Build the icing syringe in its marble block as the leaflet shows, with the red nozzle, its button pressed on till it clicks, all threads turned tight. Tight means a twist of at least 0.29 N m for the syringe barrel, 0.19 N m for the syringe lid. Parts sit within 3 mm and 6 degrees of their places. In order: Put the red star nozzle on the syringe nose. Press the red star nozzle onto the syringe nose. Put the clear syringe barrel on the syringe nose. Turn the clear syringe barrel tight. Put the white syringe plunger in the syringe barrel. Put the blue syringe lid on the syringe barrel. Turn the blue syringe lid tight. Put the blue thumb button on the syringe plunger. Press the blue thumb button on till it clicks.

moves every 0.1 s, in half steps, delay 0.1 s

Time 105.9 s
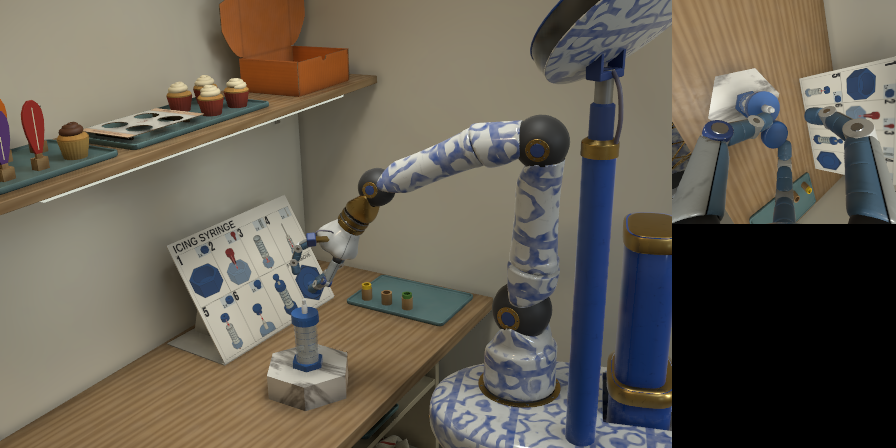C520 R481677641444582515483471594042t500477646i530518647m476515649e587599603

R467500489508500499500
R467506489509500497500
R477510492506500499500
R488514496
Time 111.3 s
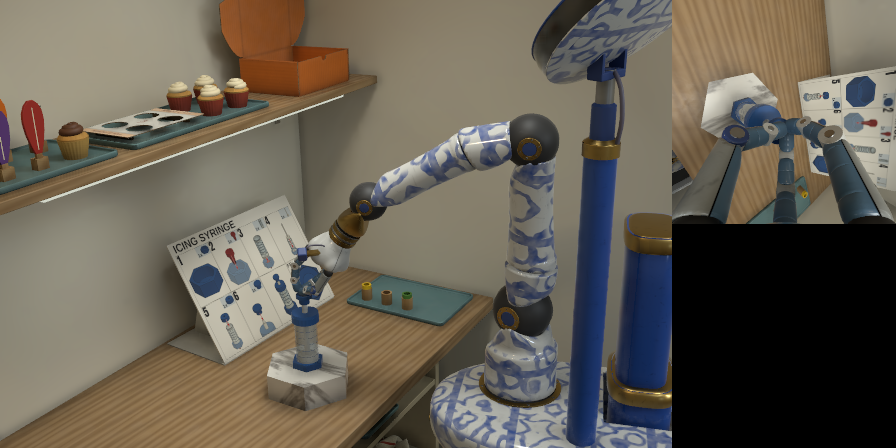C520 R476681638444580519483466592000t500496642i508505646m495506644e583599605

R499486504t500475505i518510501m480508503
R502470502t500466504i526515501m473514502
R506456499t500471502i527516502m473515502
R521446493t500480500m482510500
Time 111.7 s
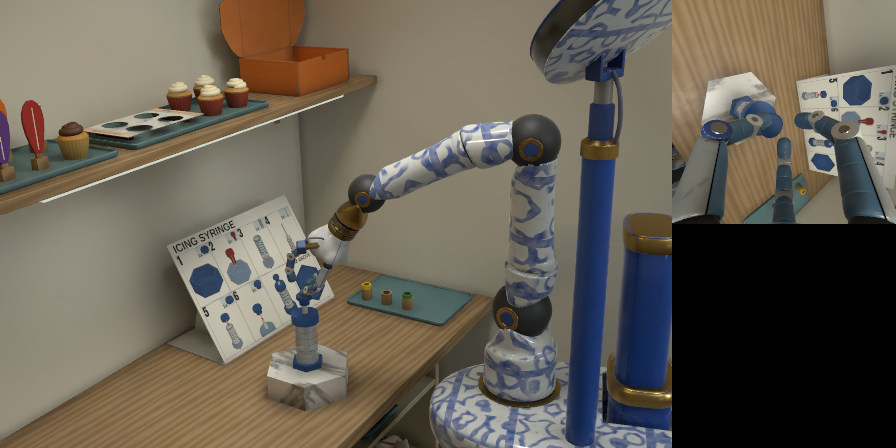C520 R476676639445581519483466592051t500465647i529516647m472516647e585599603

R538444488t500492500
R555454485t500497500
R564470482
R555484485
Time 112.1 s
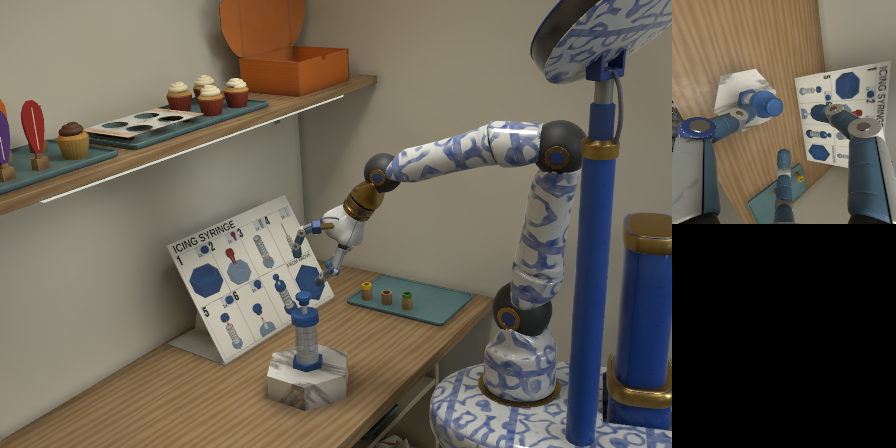C520 R487666636444581520483466592070t500457647i537522647m463521647e597601595

R540492488e533514469
R521498495e515508482
hold
hold
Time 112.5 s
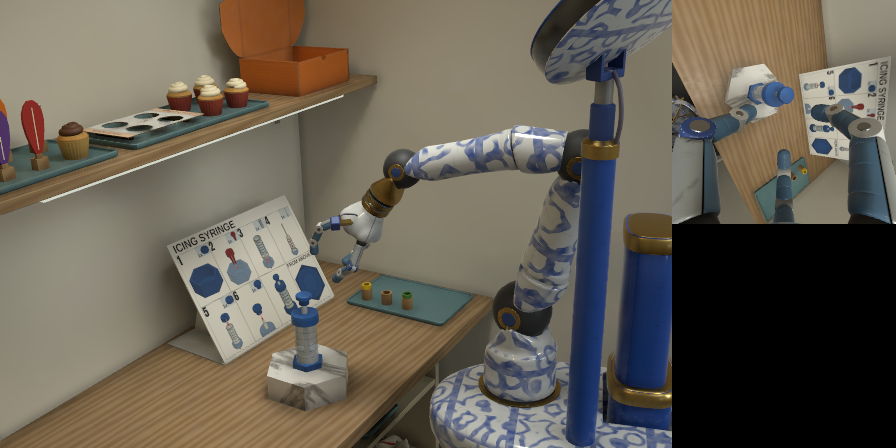C520 R493665634445581520482466592070t500457647i537522647m463521647e602603591

hold
R494502501t500503500i497498500m503499500
R485506504t500509500i492495500m507496500
R481510507t500512500i489494500m510494500
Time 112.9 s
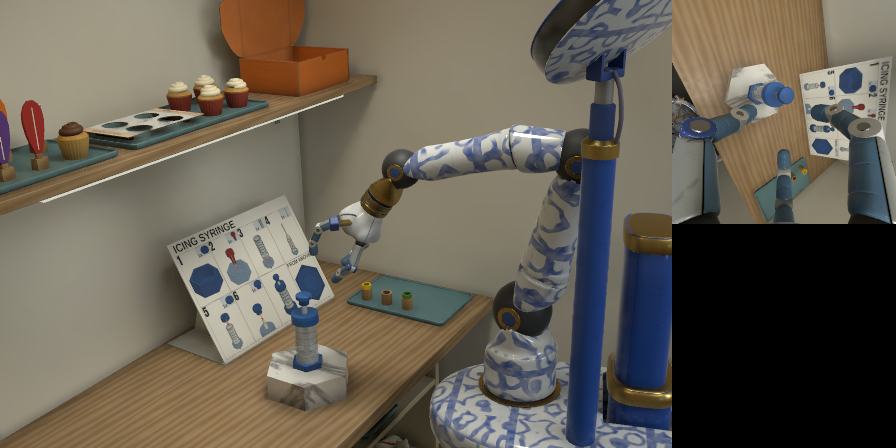C520 R491666635445581520482466592065t500460647i535520647m465520647e601603592

R481510505t500513500i489493500m511494500
R481508505t500513500i489493500m511494500
R481508505t500513500i489493500m511494500
R483510505t500513500i488493500m511493500
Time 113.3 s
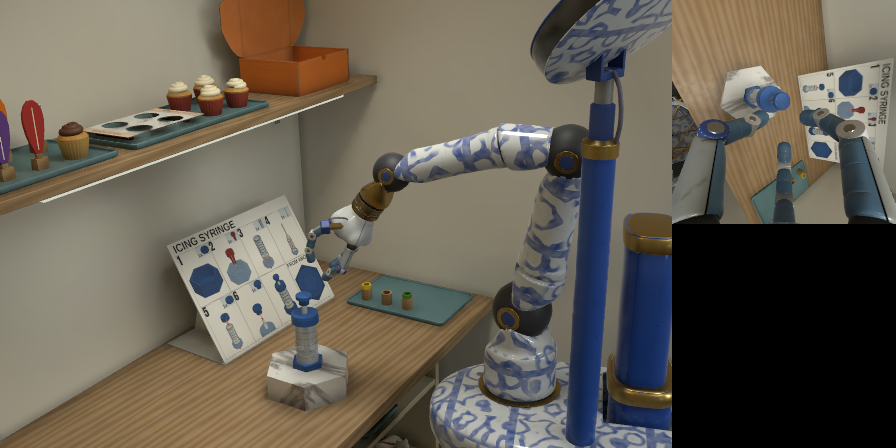C520 R487668636445581519482466592034t500476647i522512647m478513647e596601594

R483510505t500513499i488493499m511493499
R483508505t500506499i494497499m510494499
R481508505t500505499i494497499m505497499
R483510505t500501500i498499499m501500500
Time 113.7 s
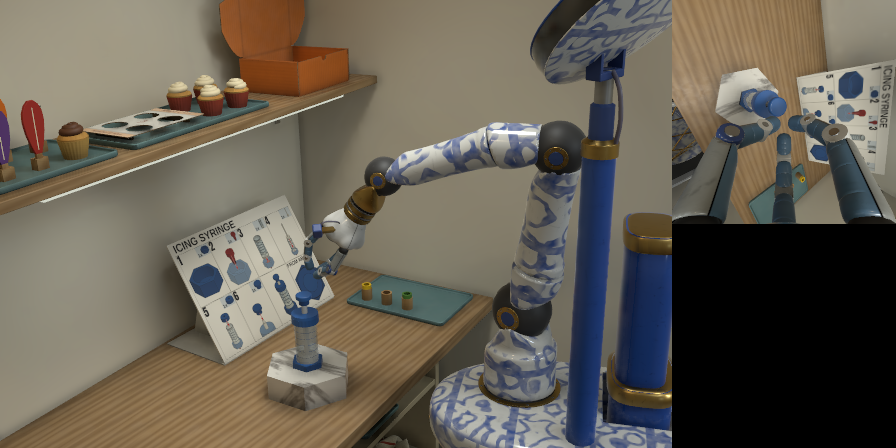C520 R483670637445581519482466592011t500487646i512507647m489506646e592600597

R483510505t500506498i492495496m506497497
R485510504t500501500i499499500m501499500
R485512504t500504498i494497497m506496497
R487512504t500509495i488493493m512493492
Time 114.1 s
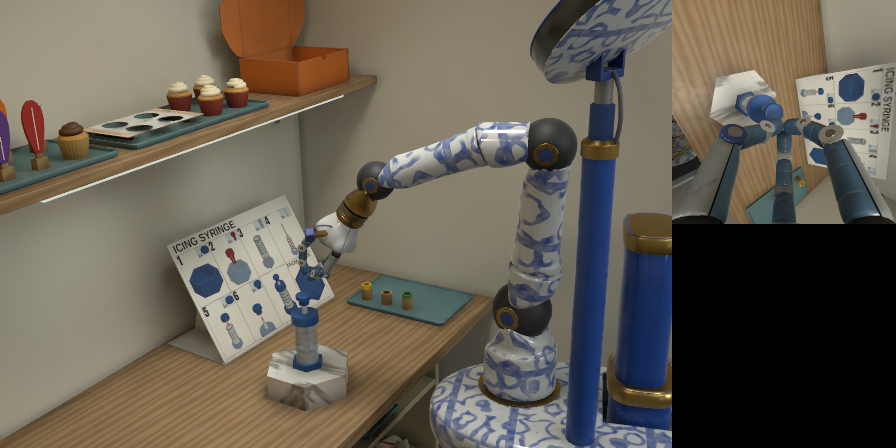C520 R480672638445581519482466592003t500490645i508504645m491505645e589600600

R489514504t500500501i499500500m501500500
R489514502t500499500m500500501
R491514503t500499501i500500501
R491514503t500498501i503502502m498501502
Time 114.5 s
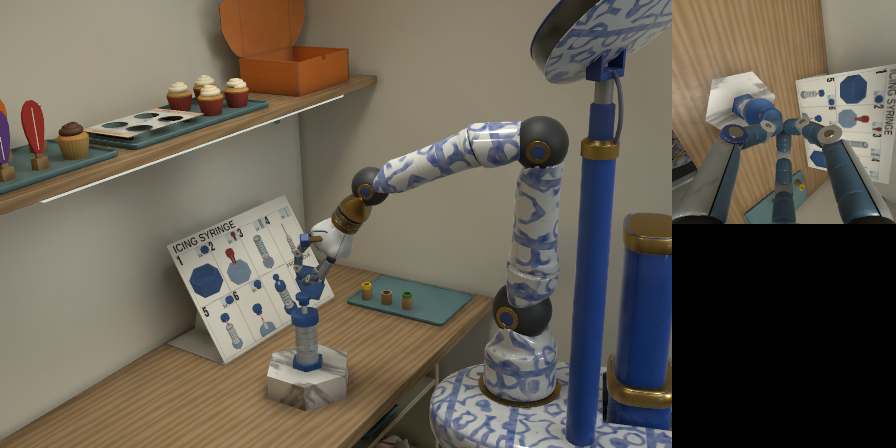C520 R477675639445581519482466592002t500490645i507504645m492504645e586599602

R493514503
R494514501t500499501
R496516501
R498514502
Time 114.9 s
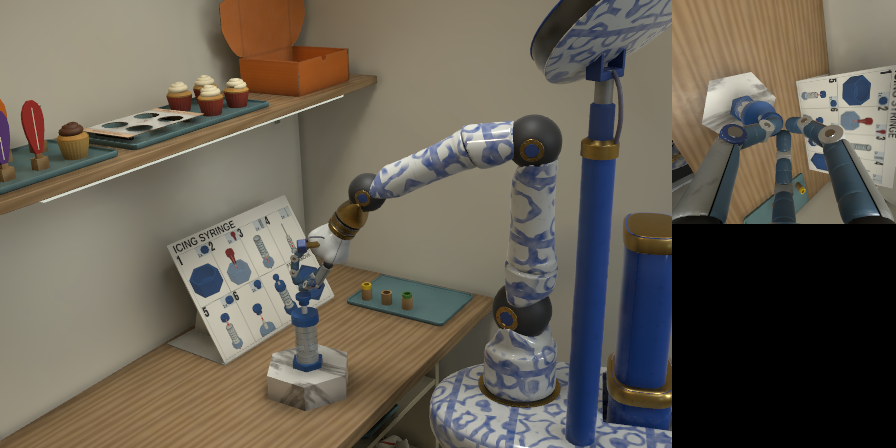C520 R476679639445581519482466592006t500489647i510505647m491505647e584599604

R500512502
R500512500
R500514500
R500516500t500498501
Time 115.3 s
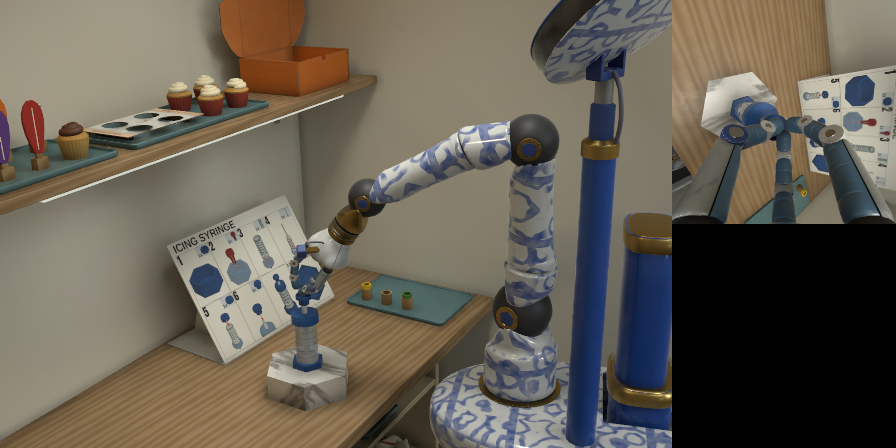C520 R476681639444581519483466592004t500492645i510506647m492506646e583599604

R500520502m499500500
R499524504t500495503
R501528504t500493504m496498501
R501526504t500490505
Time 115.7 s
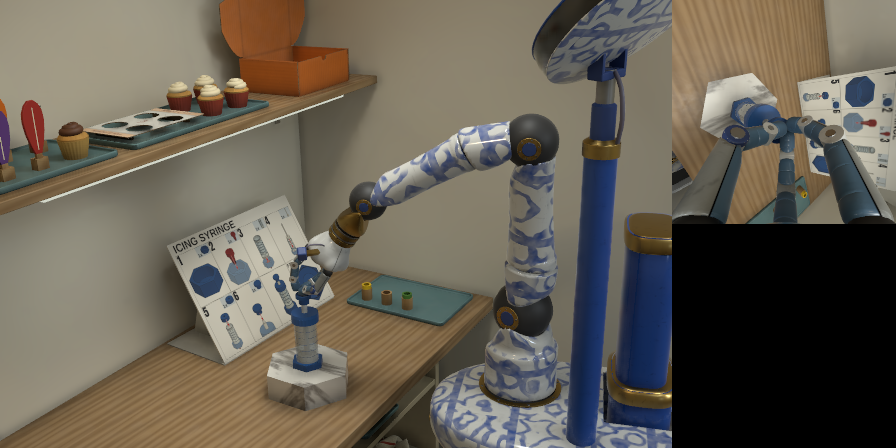C520 R476681638443580520483465592001t500496642i510506647m494509645e583599604

Rt500488506m495497502
R499524506t500486507m494496502
Rt500484508m493496503
R499522506t500479508i502501500m490498503
R499510506t500471508i507504500m483501503
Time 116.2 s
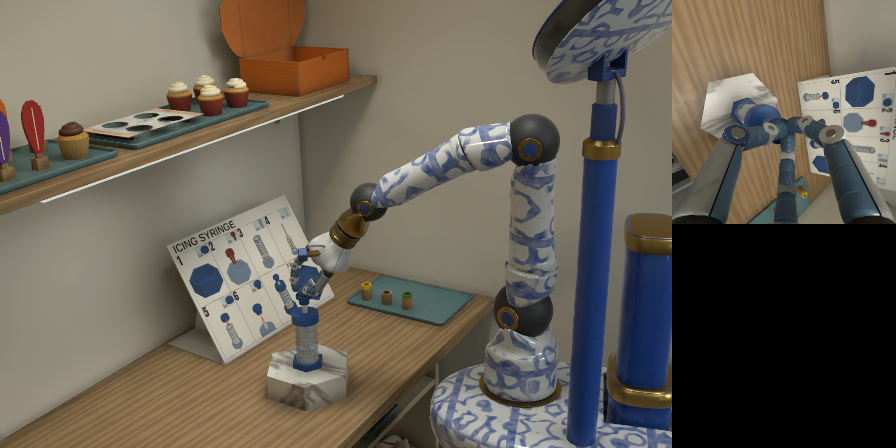C520 R476681638443580520483465592002t500496643i510506647m494508645e583599604

R499494506t500466507i512506500m475504503
R499478504t500458505i515508500m469509501
R504466499t500454501i517509500m469513499
R517452495t500459497i517510500m485511499
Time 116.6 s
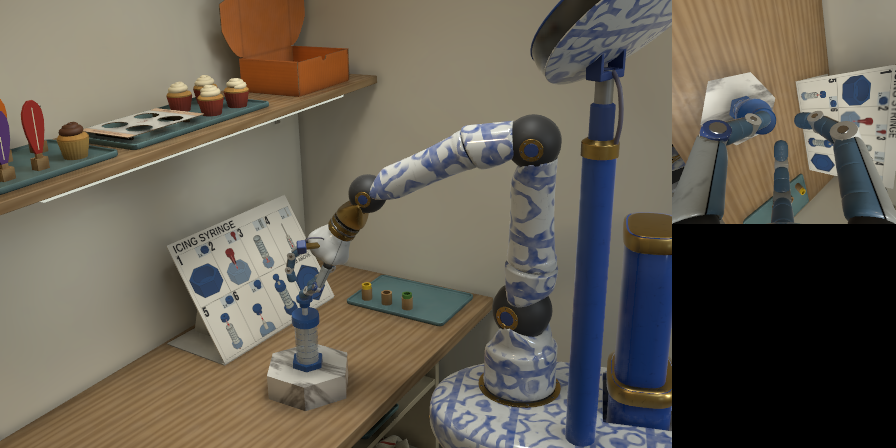C520 R476676639445581519483466592056t500457648i524514647m466514647e585599603

R534442489t500481497i513508500m496508500
R555450485t500508500m503504501
R566466482t500519501m503501500
R559480483t500517501
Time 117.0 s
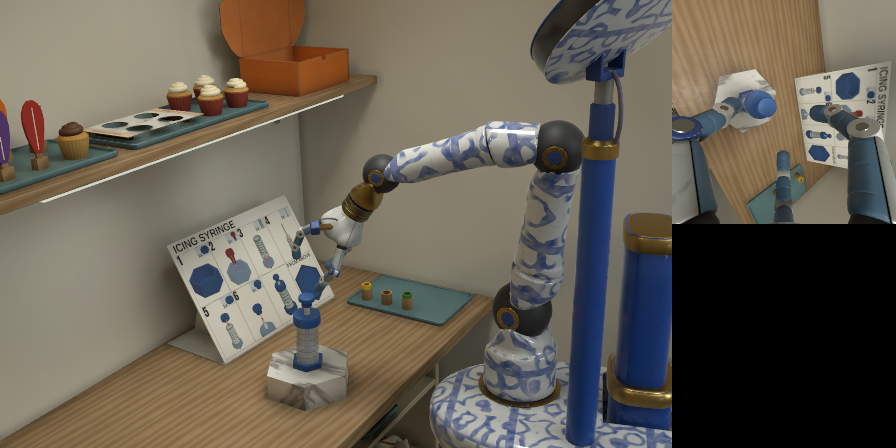C520 R487666636444581520483466592076t500448647i537521647m462522647e597601594

R545490487t500509500
R521496493
R506500499
hold
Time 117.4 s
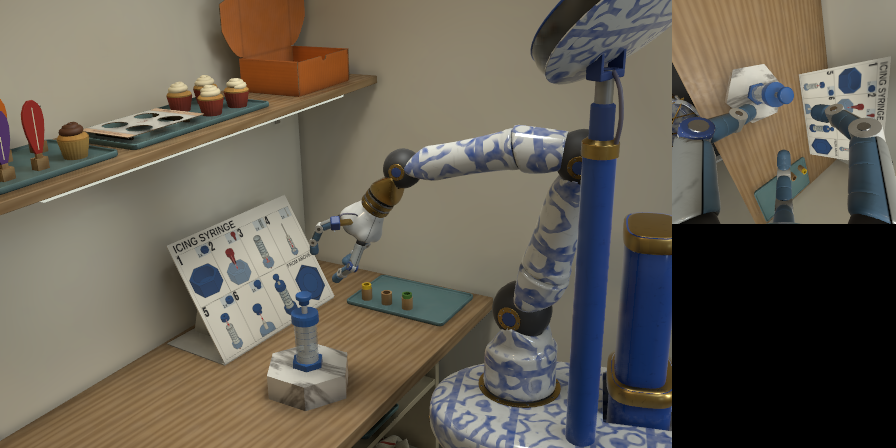C520 R493665634445581520482466592070t500457647i537522647m463521646e602603591

hold
hold
hold
hold
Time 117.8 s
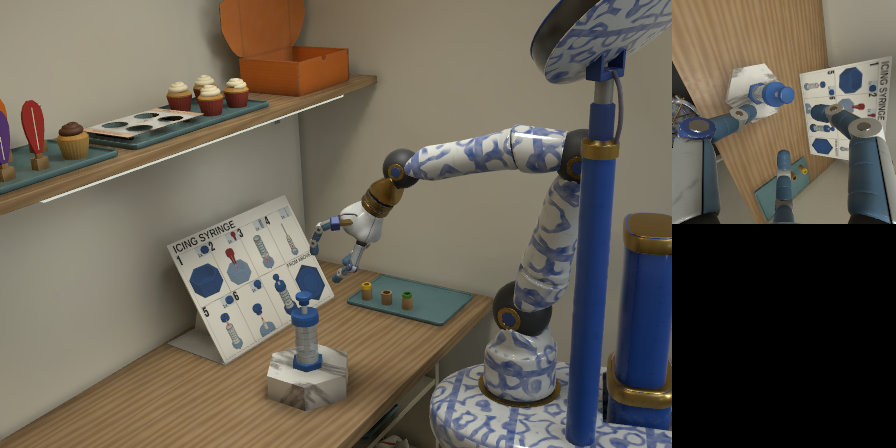C520 R493665634445581520482466592070t500457647i537522647m463521646e602603591

hold
hold
hold
hold
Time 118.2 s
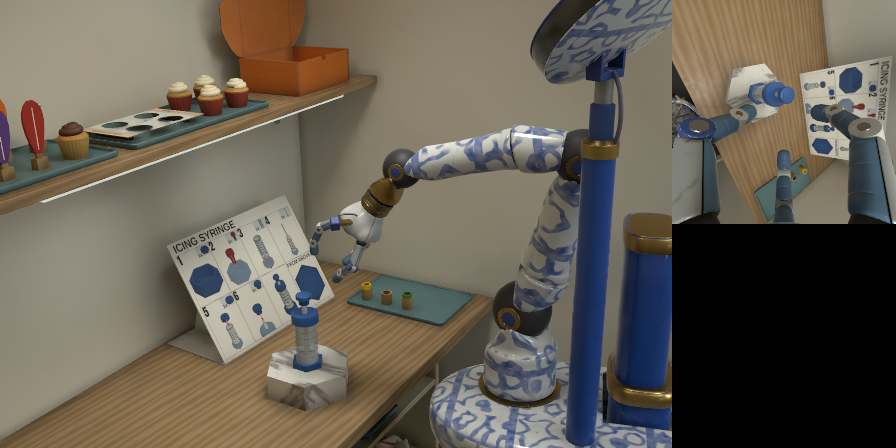C520 R493665634445581520482466592070t500457647i537522647m463521646e602603591

done
